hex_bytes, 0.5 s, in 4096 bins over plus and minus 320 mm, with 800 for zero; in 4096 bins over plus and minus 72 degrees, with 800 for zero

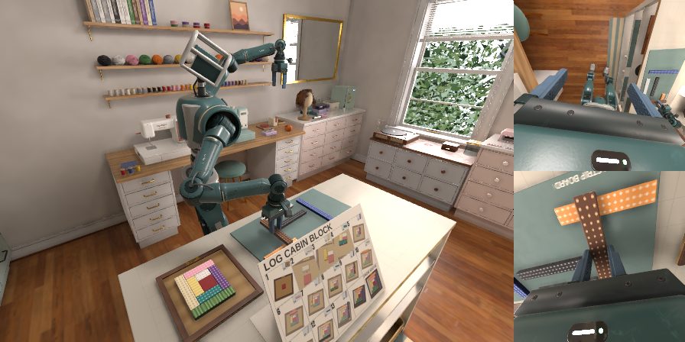R 74 637 748, 0 100 1, -78 1 -63, 29. L 130 170 1474, 0 100 0, 41 0 -91, 110. Base. Camera 1555, 0 45 89, 100 0 0

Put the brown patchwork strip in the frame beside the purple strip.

851BA68027F77FB80DCB2800800800800800800000800800800
